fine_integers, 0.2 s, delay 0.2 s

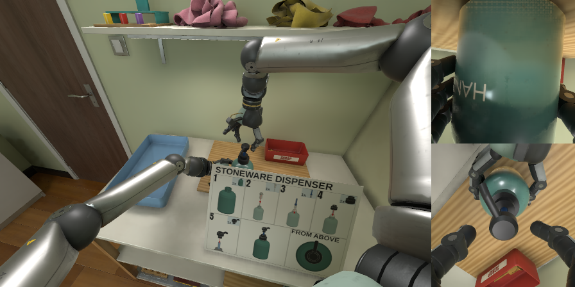R 552 -306 249, -2 2 -100, 95 30 -2, 56, tips 0 -37 145, 23 97 134, 0 36 146, -23 95 136. L 549 -306 87, -5 -90 -43, 100 -4 -1, 87, tips 0 56 145, 23 -49 146, 0 -49 146, -23 -48 147. Base. Head -20 38. Camera 137 -32 624, 74 -27 -62, -34 -94 0
55181,-30572,24901,-18388,-25101,-6,5554,0,-3742,14456,2303,9695,13407,0,3582,14613,-2303,9490,13578,54941,-30576,8748,15670,15096,-9994,8688,0,5584,14493,2303,-4918,14588,0,-4874,14590,-2303,-4807,14653,0,0,0,-3501,6595

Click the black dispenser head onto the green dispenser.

53267,-30507,29286,-18718,-25557,-76,6974,0,-4513,14454,2303,10122,12978,0,4287,14611,-2303,10236,12885,54945,-30586,8733,15664,15099,-9985,7217,0,2064,14148,2303,-3013,14453,0,-3061,14457,-2303,-2799,14468,0,-5,-4,-3472,6611
